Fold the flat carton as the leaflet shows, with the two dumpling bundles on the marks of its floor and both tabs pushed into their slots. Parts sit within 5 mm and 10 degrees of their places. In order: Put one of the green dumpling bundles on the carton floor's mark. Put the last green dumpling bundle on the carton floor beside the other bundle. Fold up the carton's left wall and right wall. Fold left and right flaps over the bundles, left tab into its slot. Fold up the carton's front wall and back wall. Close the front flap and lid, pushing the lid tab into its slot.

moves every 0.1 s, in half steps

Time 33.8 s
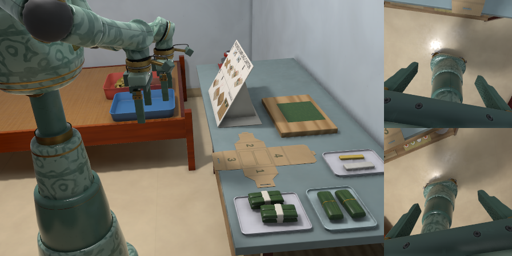C527 R462617505501600500495500400110e430535446 L473629569499600499494499400110e409582602

hold
L502496498
L510488485498504496500e512496503
L524472465493512493500e529490507
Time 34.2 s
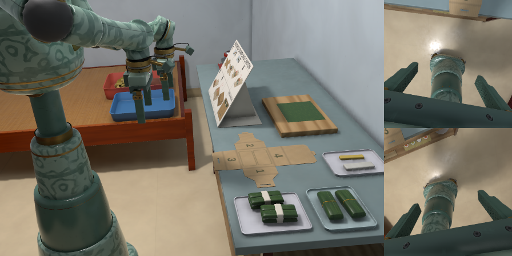C527 R462617505501600500495500400110e430535446 L474627567501600498492498400110e410581602

L536456446489520489500e545480511
L543440429487528487500e562470515
L541430419485532488500e577458520
L536428422487536489500e585448523
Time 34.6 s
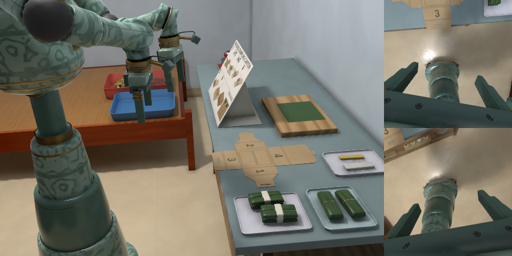C527 R462617505501600500495500400110e430535446 L482616554508599489474492404110e422575605

R498498500 L527430433491538491500e589434526
L517436450496536496500e590422530
L511446475502530502500e586412533
L512456501507522505500e578406536
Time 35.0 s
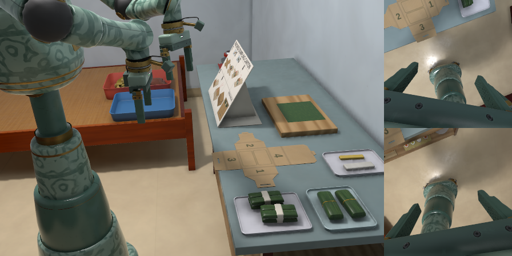C527 R461617505501600500495500400110e430535446 L487602543507599486448492415110e441559610

L515464525509514507500e566402537
L519468544511506509500e554402536
L522470556511498509500e544406535
L524472558511492509500e533418527
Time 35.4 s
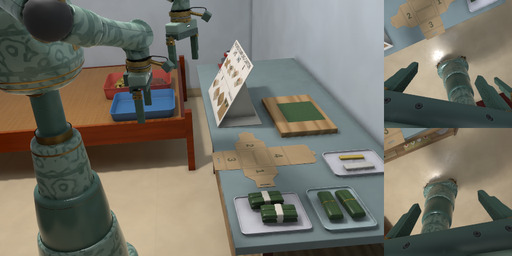C527 R461617505501600500495500400110e430535446 L491596552502600494446496416110e453539618

L524472552509490507500e522432522
L517478540507492505500e514448517
L511486529504494504500e507468511
L506492513e503484506
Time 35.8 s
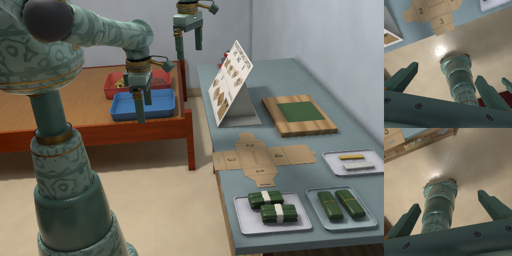C527 R462617505501600500495500400110e430535446 L495592560499600498451498413110e456528622

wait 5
L498498500
hold
L498498500
hold
hold
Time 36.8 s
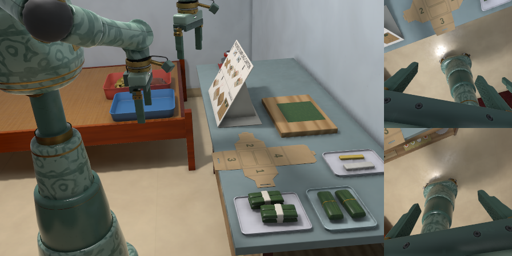C527 R461617505501600500495500400110e430535446 L495592560499600498451498413110e457527622

hold
B501499502
B504498505
B507496508
B509494510
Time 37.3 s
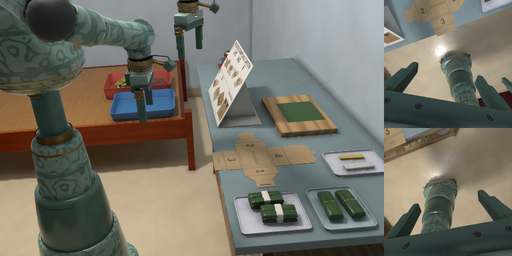C527 R463617505501600500496500400110e433535445 L496592561499600498452498412110e457527622

B511492513
B514491517
B516490520
L500500500 B518489522
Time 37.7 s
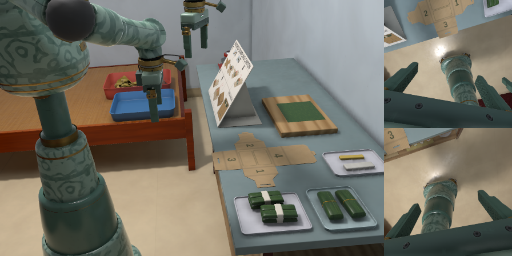C527 R471617505501600500501500400110e443535444 L501592563499600498456498410110e459527622

B520487524
B522486526
B524485529
B525484530
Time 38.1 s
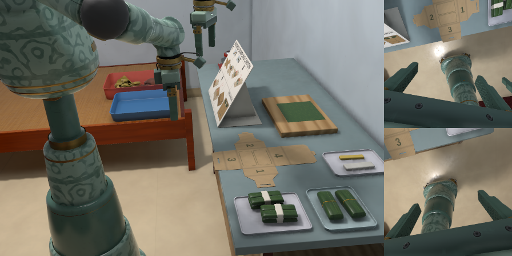C527 R482617507501600500508500400110e460535444 L508592566499600498463498407110e463527623

B526483532
B527483533
B528483534
B529482534
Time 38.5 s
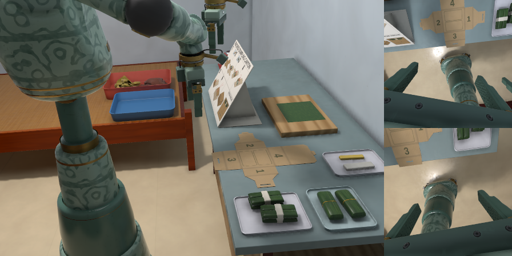C527 R499617510501600500518500402110e482535445 L518592572499600498473498404110e467527623

B529482534
B529482534
B529482534
B528482534
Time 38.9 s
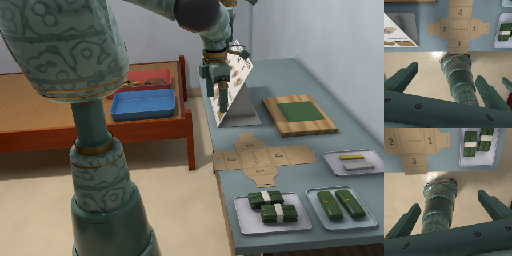C527 R515617516501600500528500404110e505535449 L528592579499600498483498402110e472527625

B527483533
B526484532
B525484530
B524485529
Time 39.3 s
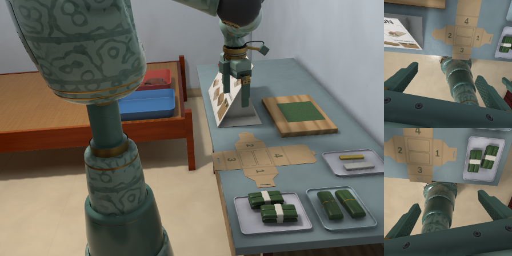C527 R529617522500600500537500407110e525535455 L536592586500600498492498400110e475527626

B523486527
B521487525
B519488523
B517489520
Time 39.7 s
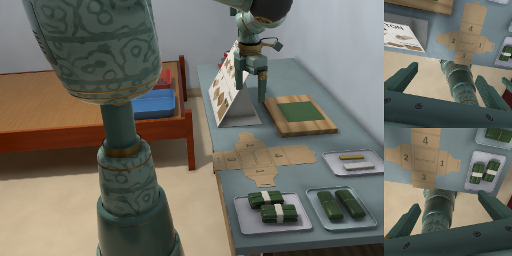C527 R540617528500600501544500410110e541535461 L542592592500600498500498400110e479527628

B514491517
B512492515
B509494512
B507495508
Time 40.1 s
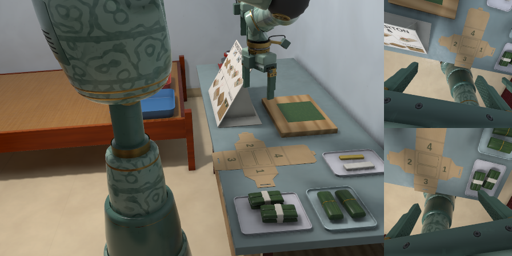C527 R546617532500600501548500412110e550535465 L546592596500600498504498400110e480527629

B504497505
hold
hold
hold
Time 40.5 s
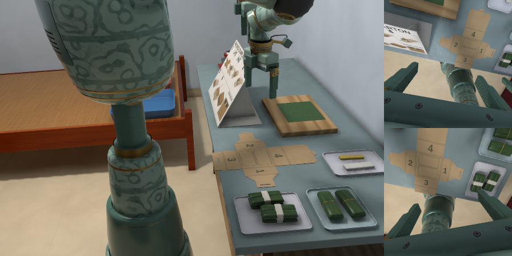C527 R548617533500600501549500413110e552535465 L546592597500600498505498400110e481527629

R499494493500510500500 L458488477
R499488484500522500500 L422482455
R496482476500536500500 L415496452
R495476469500546500500 L428512460
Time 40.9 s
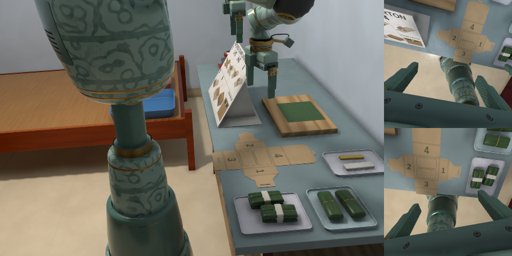C527 R547615530500600501535500406110e552535462 L534590590501600498505498400110e476526635

R497474465500550500500 L456514476
R500476464500552500500 L485506490
R500478464498552499500
R499478466498550499500
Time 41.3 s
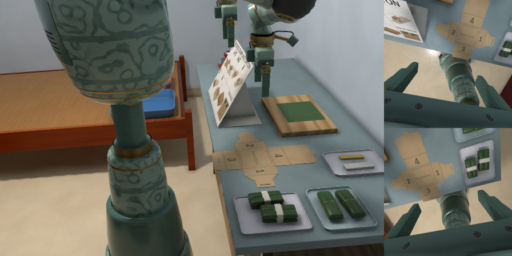C527 R547610522501600500498500400110e550533453 L529592587500600498505498400110e474527636

R497476465500550500500
R497476465500552500500
R496478462499552502500
R498478463499550502500
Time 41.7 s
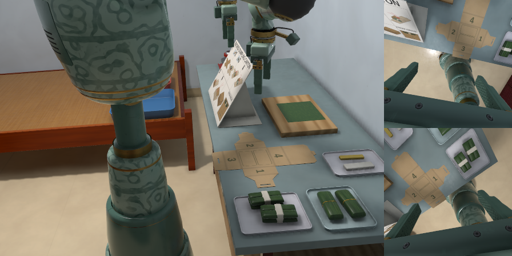C527 R547605515501600500460500408110e547531445 L528592587500600498505498400110e474527636

R498478463500550500500
R497478465500550500500
R496480462500550500500
R496480462498550499500
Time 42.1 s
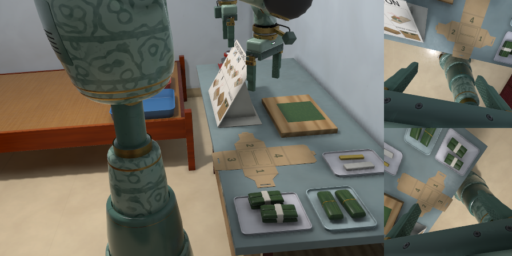C527 R546600507500600500429500429110e543529436 L528592587500600498505498400110e474527636

R498482463498550499500
R498484463500550500500
R498486459499552502500
R498488459500550500500
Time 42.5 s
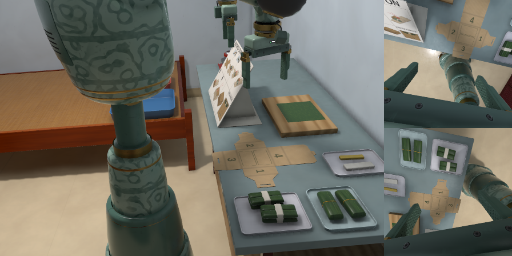C527 R546597499500600500408500461110e539526429 L529592587500600498505498400110e474527636

R498498463500546500500
R498508472500542500500
R498514481499534502500
R500514491500522500500
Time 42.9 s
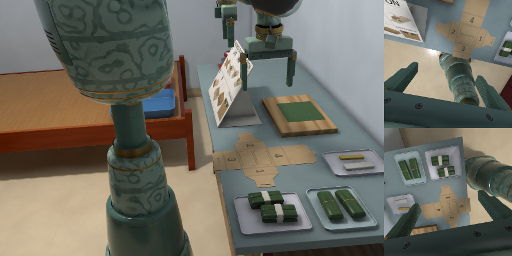C527 R546598493500600500400500491110e535524424 L528592587500600498505498400110e474527636

R499508497500512500500
hold
hold
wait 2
R500502500 L500502500
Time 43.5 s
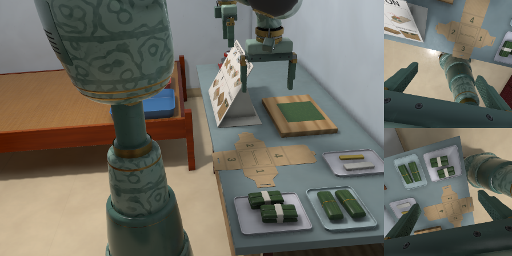C527 R546599492500600500400500496110e535525423 L528592587500600498505498400110e474527636

R500508500e500510500 L500506500e500504500
R498516499e498520499 L498514499e502510501
R498522499e498530499 L498524499e502516501
R500528500e500536500 L500530500e502524501
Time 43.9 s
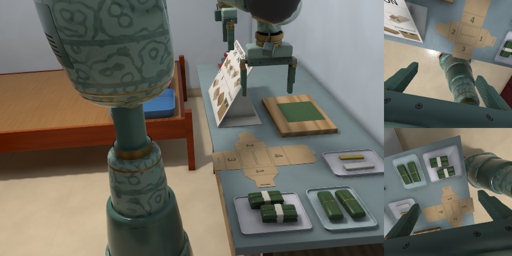C527 R546602492500600500400500496110e534528423 L528595587500600498505498400110e475529636

R500538500e500542500 L500536500e502532501
R500546500e500548500 L500544500e502538501
R498550499e499550502 L500552500e502544501
R498554499e499552502 L500556500e502546501
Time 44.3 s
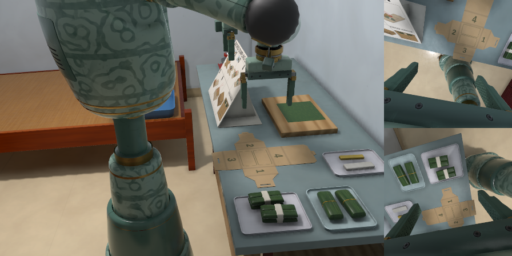C527 R546612492499600500400499496110e534538423 L529605587500600498505498400110e475537636

R500550500e501550503 L498550499e502544501
R500544500e502546501 L498542499e501542503
R498544499e500548500 L499544502e501542503
R498544499e500548500 L499546502e504542502
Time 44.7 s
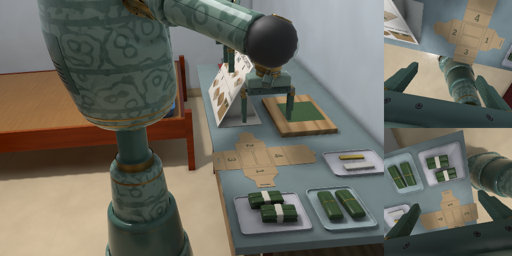C527 R546622492500600500400500496110e534549423 L529616587500600498505498400110e476546637

R498544499e502546501 L500544500e504542502
R500546500e502546501 L498544499e504544502
R500542500e502546501 L500542500e503542504
R500542500e502546501 L500542500e503540504
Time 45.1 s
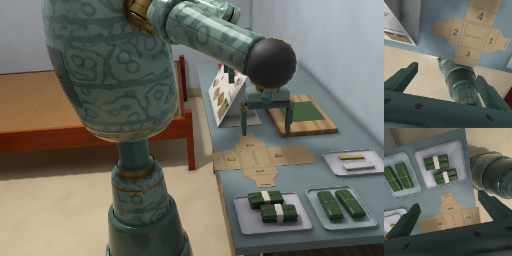C527 R546632492500600500400500496110e534559423 L529625587500600498505498400110e476556637

R498544499e502546501 L500544500e504542502
R498544499e502544501 L498544499e503542504
R500542500e504544502 L498544499e503542504
R500544500e504546502 L500544500e505542504
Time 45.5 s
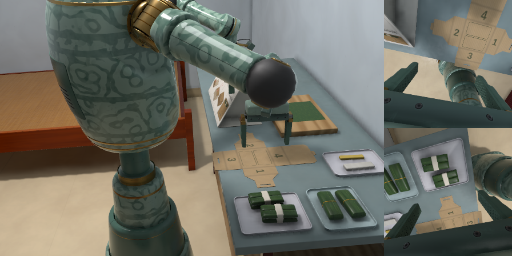C527 R546641492500600500400500496110e535568423 L528635587500600498505498400110e477564638

R500546500e504548502 L500546500e505544504
R500546500e504548502 L500546500e505544504
R498544499e504546502 L500544500e505542504
R498544499e504544502 L499544502e506542505
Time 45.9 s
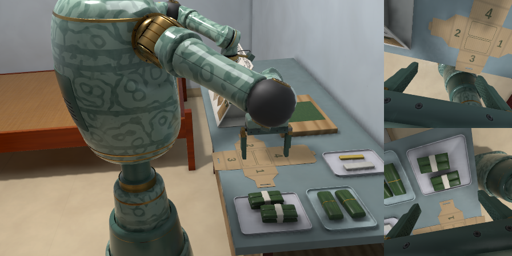C527 R546651492500600500400500496110e535578423 L529645587500600498505498400110e478574639

R500546500e504546502 L498546499e506544505
R500542500e504546502 L498542499e506542505
R498542499e504544502 L500542500e506542505
R498542499e504542502 L500542500e506540505
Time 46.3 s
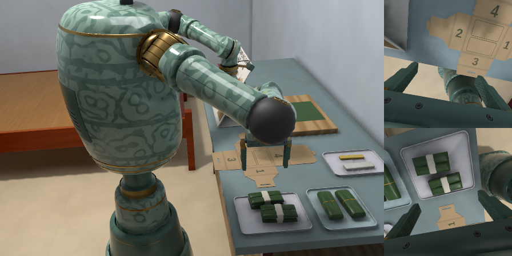C527 R546661492500600500400500496110e536587423 L529654587500600498505498400110e480583640

R500542500e504542502 L498540499e508538506
R500542500e505544503 L500542500e508538506
R498544499e505544503 L500544500e508542506
R498540499e504542500 L500542500e508540506
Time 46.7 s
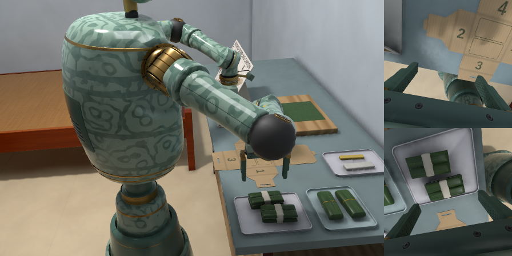C527 R546670492499600500400499496110e537597423 L529664587500600498505498400110e482592642

R500534500e504540500 L498534499e510534507
R500528500e504534500 L498526499e510526507
R500518500e503524499 L500518500e504516506
R498510499 Le504504502
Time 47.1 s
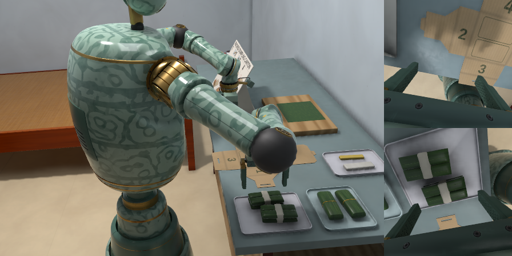C527 R546676492499600500400499496110e537603423 L529670587500600498505498400110e483597643

R498504499 L498502499
hold
hold
hold
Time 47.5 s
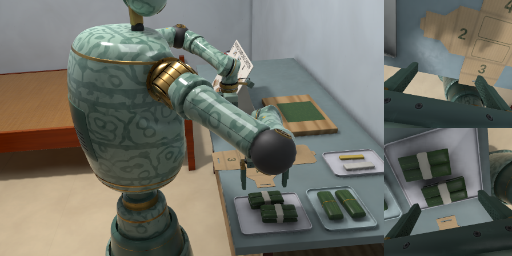C527 R546677492500600500400500496110e537604423 L529670587500600498505498400110e484597643

hold
R502530483498496499500
R506558470498492499500
R506564474
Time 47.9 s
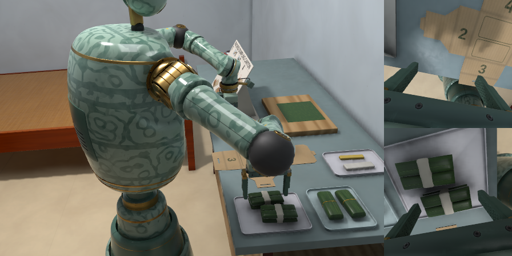C527 R546685488500600499400500492110e536604422 L529670587500600498505498400110e484597643

R503552490
R500536500
R497522501
R498510499
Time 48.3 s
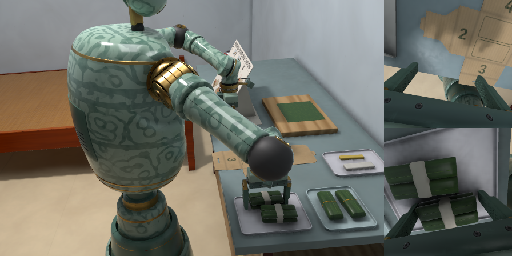C527 R546692488500600499400500492110e536608423 L529670587500600498505498400110e484597643

R500504500
hold
R500500500500498500497
hold
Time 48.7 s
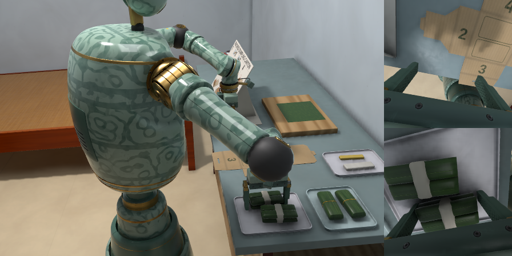C527 R547692488500600499400500492107e536608423 L529670587500600498505498400110e484597643

R498498499500500500497
hold
R500500500500500500497
R500500500
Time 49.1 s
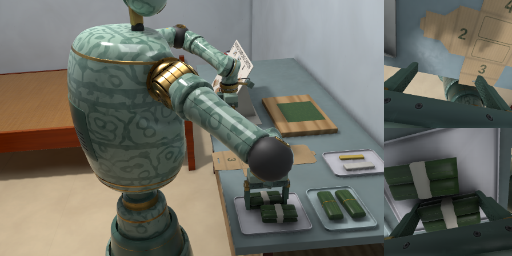C527 R547692488500600499400500492101e536608423 L529670587500600498505498400110e484597643

R499500502500500500497
hold
R500498500500500500497
hold
R498500499500500500497
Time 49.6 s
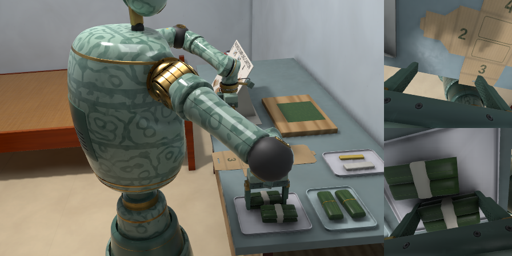C527 R547692488500600499400500492098e536608423 L529670587500600498505498400110e484597643

R498500499501500498497
R498500499500500500497
R500500500500500500497
hold
R500496500500500500497
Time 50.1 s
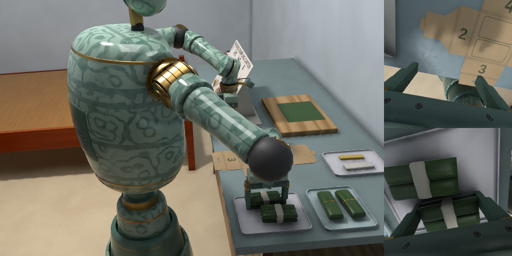C527 R547692488500600500400500492097e536608423 L529670587500600498505498400110e484597643

R500488500
R499476502500500500497
R499466502
R499460506
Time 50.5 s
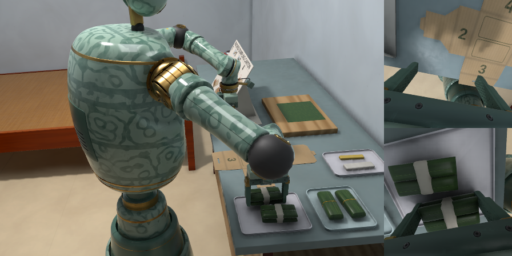C527 R547688488500600499400500492097e536606422 L529670587500600498505498400110e484597643

R501450521500492500497
R503440539500480500500
R505444554500468500500
R507454563500458500500
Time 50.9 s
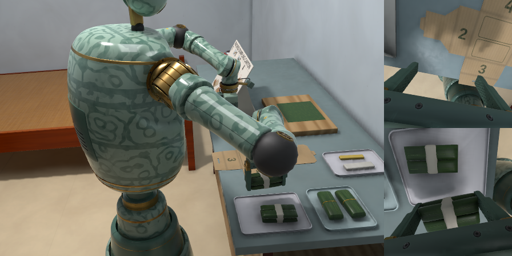C527 R547678494500600499402500482097e539607425 L529670587500600498505498400110e484597643

R509464569502452501500
R509472573502452501500
R506478574500454500500
R507484577500452500500
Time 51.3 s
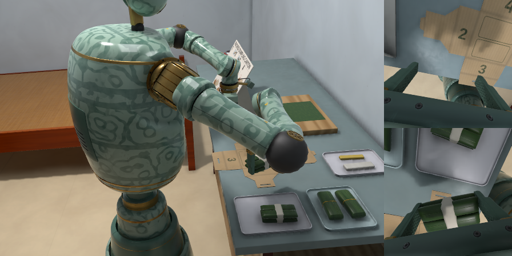C527 R549671509500600500413500450097e549613439 L529670587500600498505498400110e484597643

R509488578500452500500
R509492578502454501500
R509496578502454501500
R509500578502452501500
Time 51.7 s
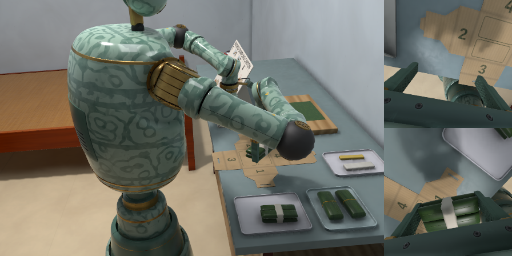C527 R552669527500600499440500420097e557616456 L529670587500600498505498400110e484597643

R507506577503452499500
R508510575503454499500
R508516575500454500500
R508522575500452500500
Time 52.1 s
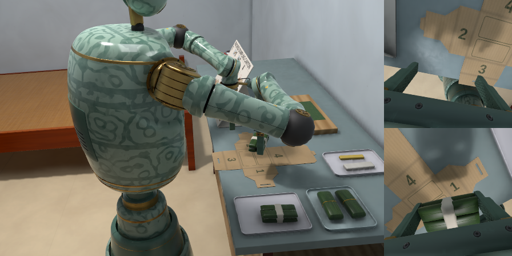C527 R553671542500600500467500406097e561616472 L529670587500600498505498400110e484597643

R506530570502452501500
R508536562503456499500
R506542547503468499500
R503542530502482501500
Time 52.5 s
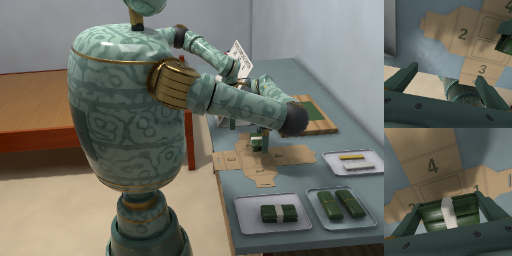C527 R555680557501600500502500400097e561617486 L529670587500600498505498400110e484597643

R499536515502492501500
R499526506e490522506
R499512502
R498504499
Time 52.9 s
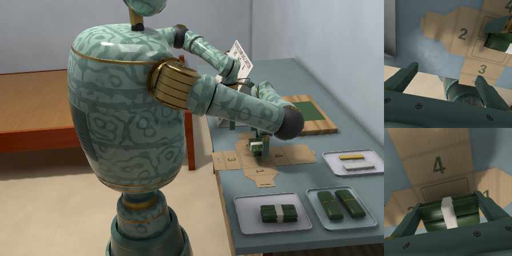C527 R555686559500600500506500400097e559621488 L529670587500600498505498400110e484597643

hold
hold
R518516504500498500500
R533534510
